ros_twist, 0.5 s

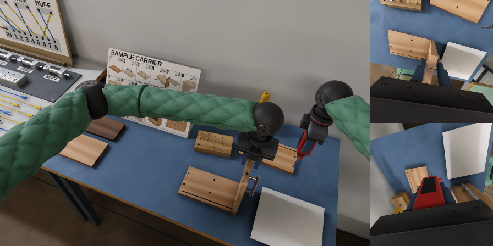R 795 -391 233, 0 0 -100, -100 0 0, 42. L 670 -240 214, 0 0 -100, 1 -100 0, 30. Base. Camera 181 -216 931, 60 24 -76, 37 -93 0

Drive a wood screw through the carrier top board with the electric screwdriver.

right_twist: {linear: {x: 0.000, y: 0.000, z: 0.000}, angular: {x: 0.00, y: 0.00, z: 0.00}}
right_gripper: {position: 0.032}
left_twist: {linear: {x: 0.000, y: 0.001, z: -0.105}, angular: {x: 0.00, y: 0.00, z: 0.00}}
left_gripper: {position: 0.030}
cmd_vel: {linear: {x: 0.000, y: 0.000}, angular: {z: 0.000}}
